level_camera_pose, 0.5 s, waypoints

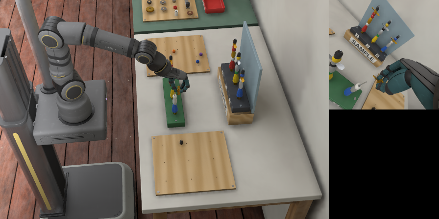R 19 1105 1099, 0 100 -1, 100 0 0, 6, tips 13 31 105, 20 49 106, 6 50 105. Base. Camera 1286, -2 74 67, 100 3 0
R505776525500600499600500500006t500500500i500500500m500500500 B500500500

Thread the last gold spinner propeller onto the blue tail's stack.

R501776531500600500600500508000t500504499i499497500m500499499
